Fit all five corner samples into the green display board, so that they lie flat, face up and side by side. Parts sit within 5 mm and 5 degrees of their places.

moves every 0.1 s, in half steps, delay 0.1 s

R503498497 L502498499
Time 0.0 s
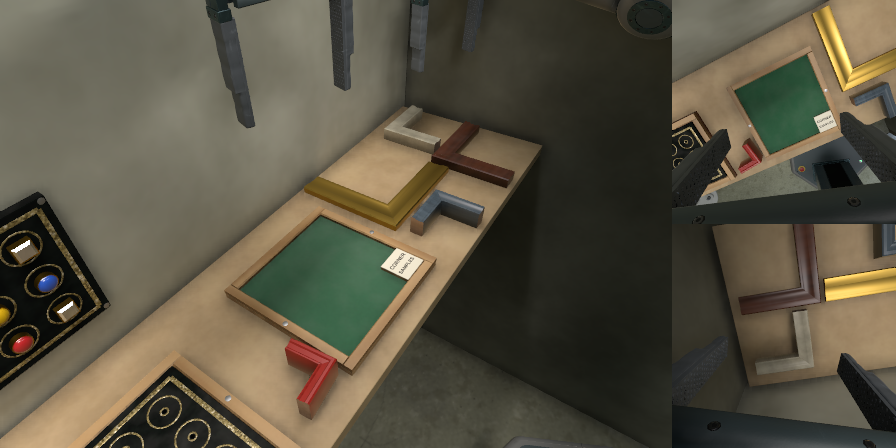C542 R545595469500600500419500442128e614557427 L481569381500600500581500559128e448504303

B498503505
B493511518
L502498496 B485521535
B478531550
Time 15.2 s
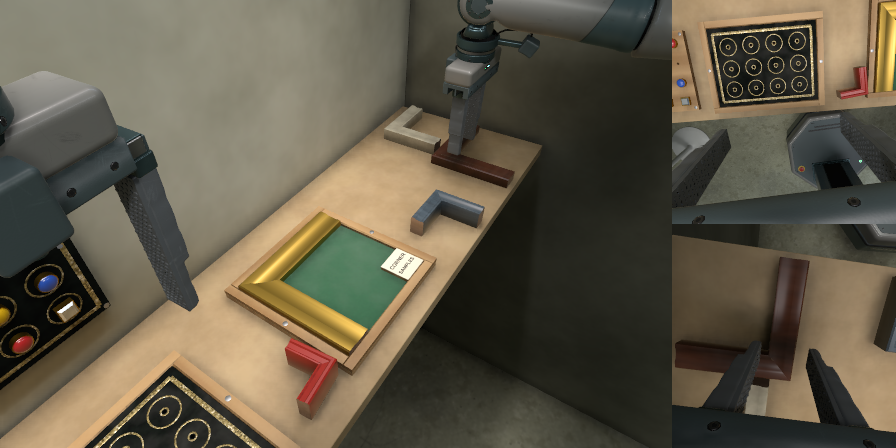C542 R553628444500600500439500421053e628562402 L454569291500600500555500584128e451504206

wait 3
R500498497
R499498496
R498498494
hold
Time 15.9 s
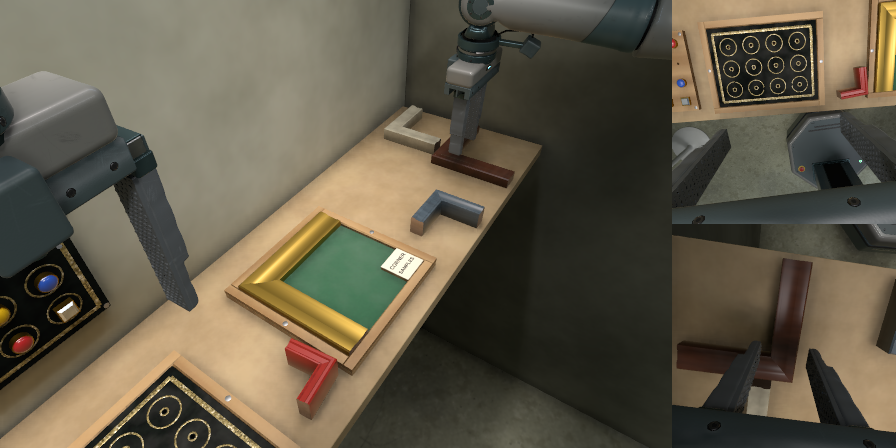C542 R554629444500600500439500421053e628562402 L454569291500600500555500584128e451504206

hold
hold
R502506499500498500500
R502514499
R502528499
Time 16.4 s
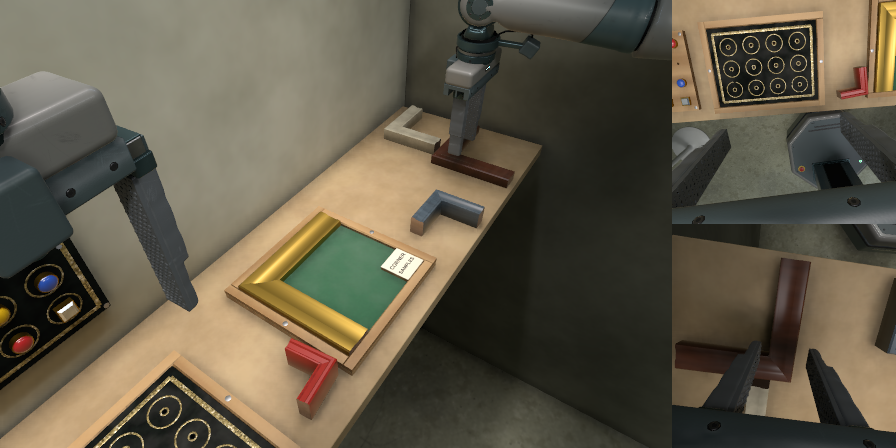C542 R553629444500600500440500420053e628562402 L454569291500600500555500584128e451504206

R502536499
R500536497
R502528499
R500518497
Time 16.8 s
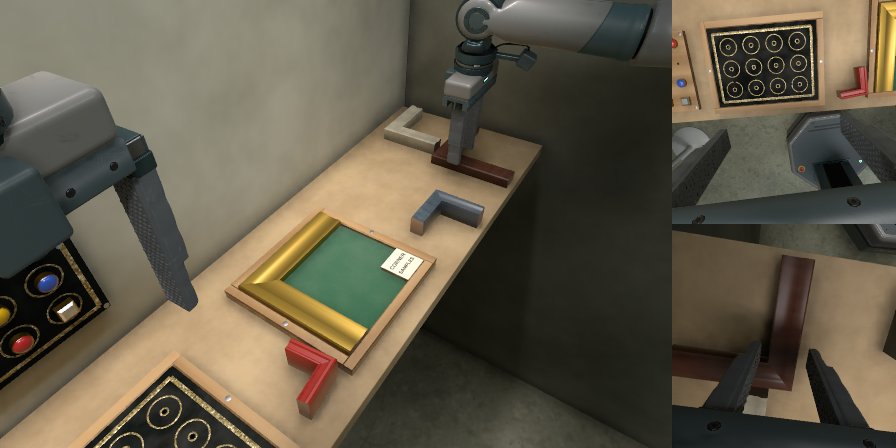C542 R553635444500600499440500420053e627564401 L454569291500600500555500584128e451504206

R502512499
hold
hold
R500498497
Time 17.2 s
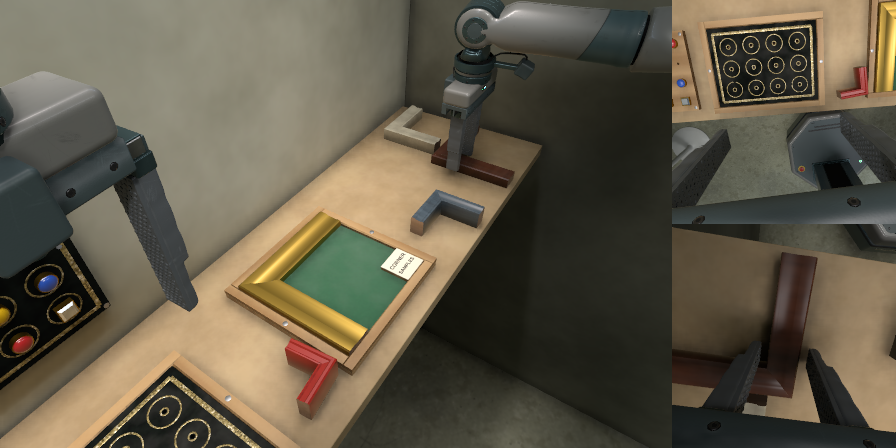C542 R553638444500600500440500420053e626565400 L454569291500600500555500584128e451504206

R500498497500500500460
R500498497500500500460
R502498499500500500461
hold
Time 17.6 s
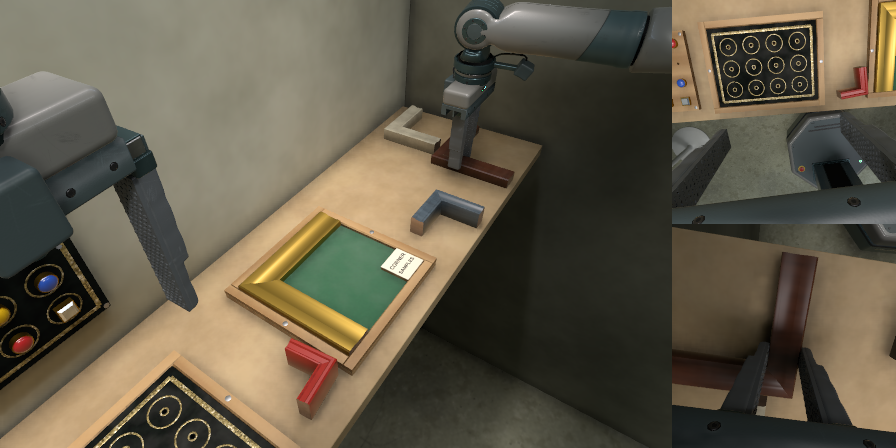C542 R553638444500600500440500420035e626565400 L454569291500600500555500584128e451504206

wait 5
R503496500
hold
hold
hold
hold
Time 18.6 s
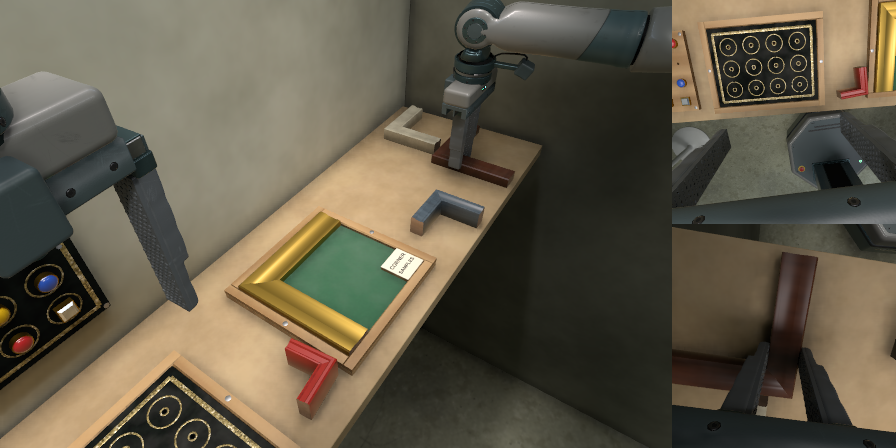C542 R553638444500600499440500420035e626564400 L454569291500600500555500584128e451504206

R502486496
R500472494
R490450485
R478434472
R458432452
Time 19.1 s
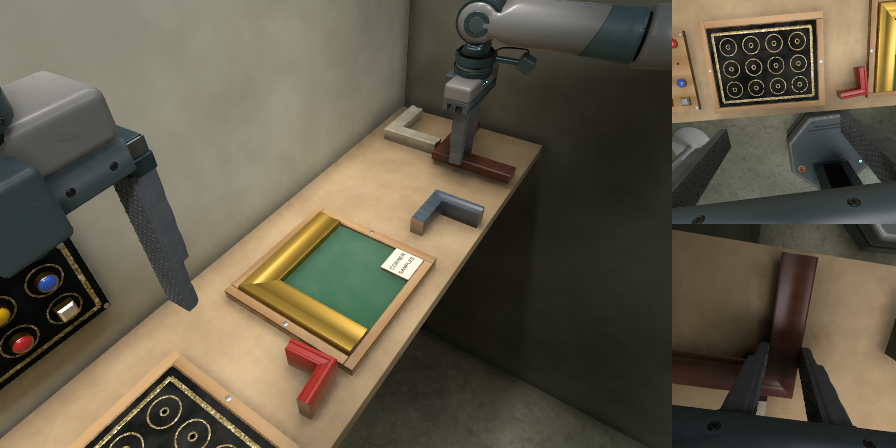C542 R553634444500600500440500420035e627564401 L454569292500600500555500584128e451504206

R445444434
R430466418
R421482410
R418492407
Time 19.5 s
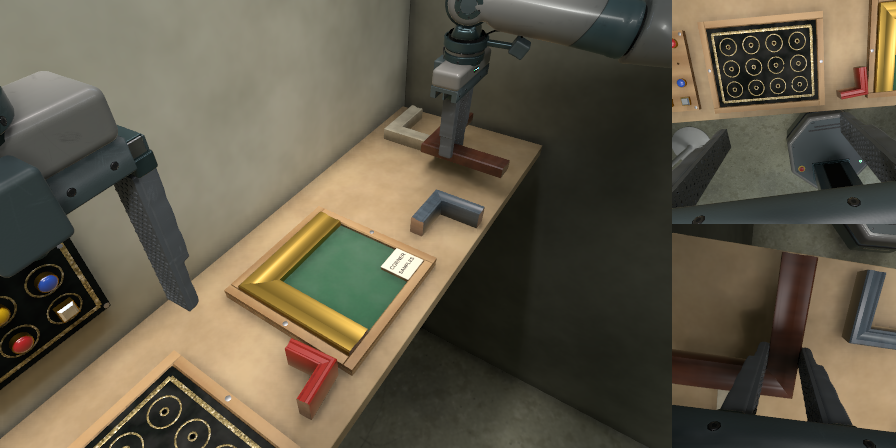C542 R544625434500600500440500420035e623565400 L454569291500600500555500584128e451504206

R418496404
R418498404
R418498404
R417498405
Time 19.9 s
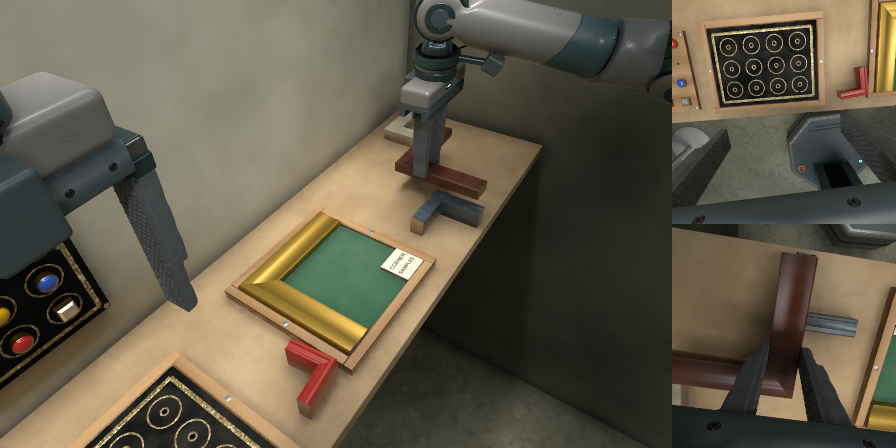C542 R530624417500600500440500420035e611569395 L454569291500600500555500584128e451504206

R417498405
R417498405
R418498404
R418496404
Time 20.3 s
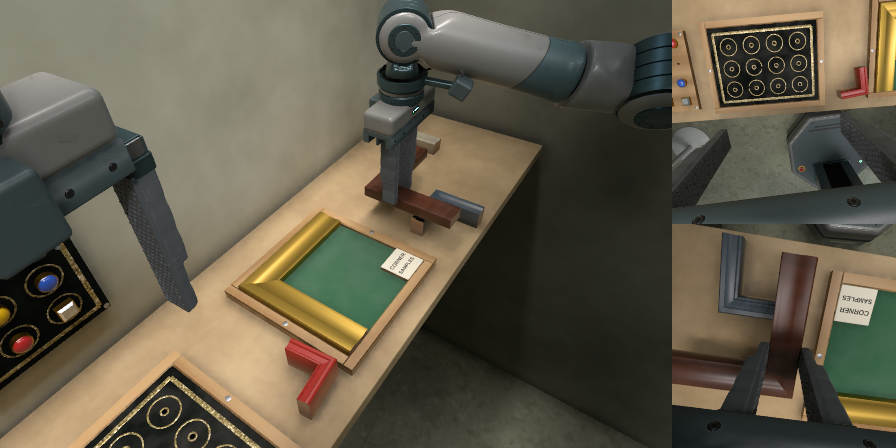C542 R515624401500600500440500420035e597573387 L454569291500600500555500584128e451504206

R420496406
R418496407
R419498408
R422502411
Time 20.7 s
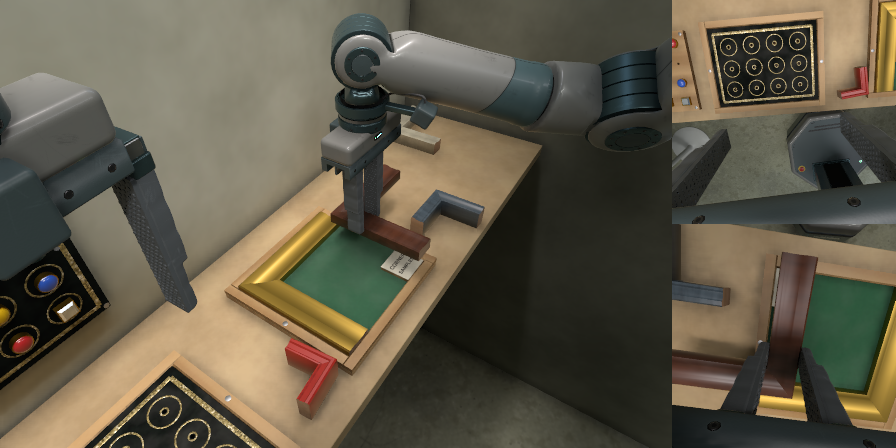C542 R500624384500600500440500420035e583574379 L454569291500600500555500584128e451504206

R429508416
R441520430
R453530443
R470530463
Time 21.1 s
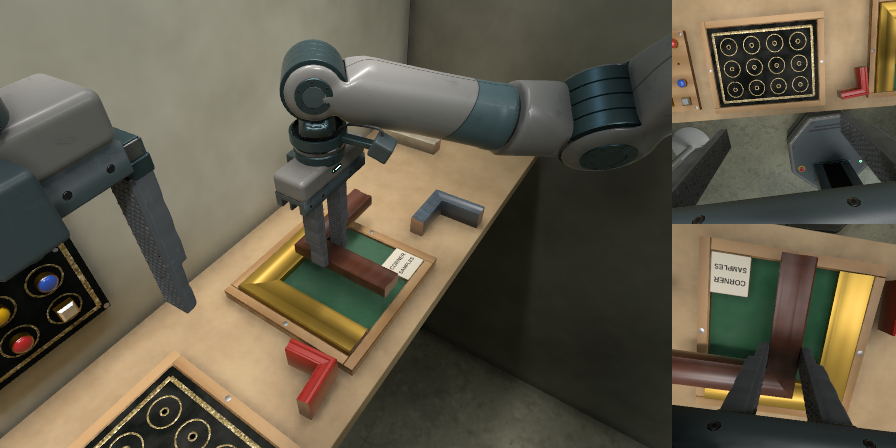C542 R487626370501600500440500420035e571573369 L454569291500600500555500584128e451504206

R482520476
R492508488
R499502496
hold
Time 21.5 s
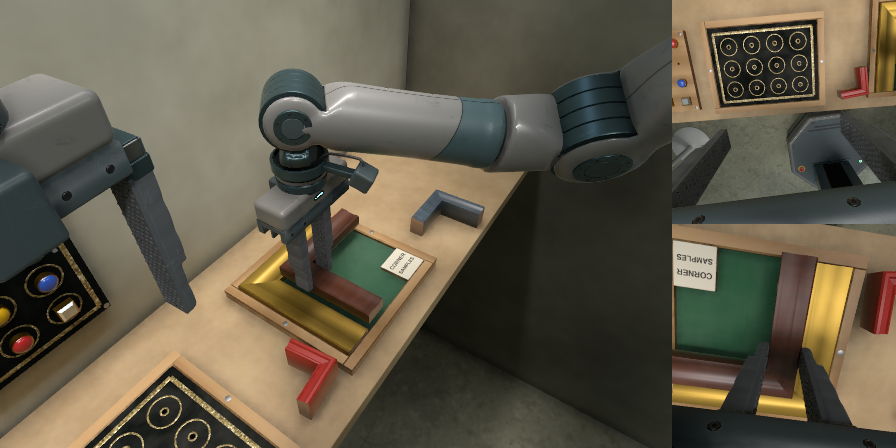C542 R482630364500600500440500420035e567573364 L454569291500600500555500584128e451504206

hold
hold
hold
R504498502
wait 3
R501498502
R500500500
R500504500
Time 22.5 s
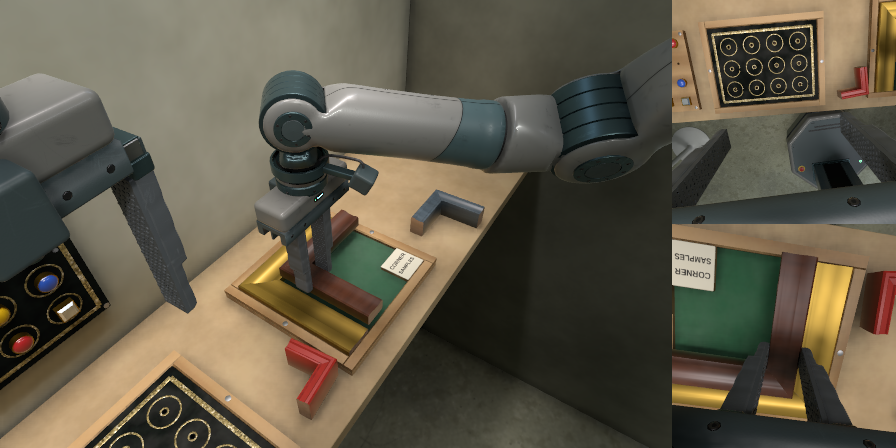C542 R482631364500600500440500420035e567573364 L454569291500600500555500584128e451504206

R501510502
R503516500
R503520500
R503518500
